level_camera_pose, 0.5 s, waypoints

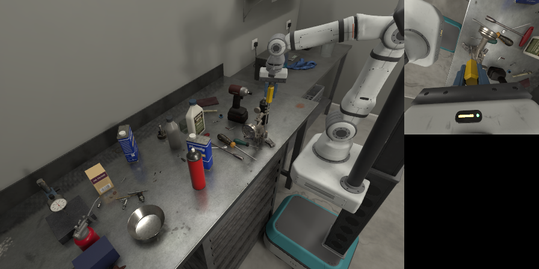R 259 542 898, -3 100 1, -97 -3 26, 25. Base. Camera 853, -6 64 77, 100 10 0
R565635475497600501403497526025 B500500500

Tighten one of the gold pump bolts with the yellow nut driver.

R565635474497600503480497598015
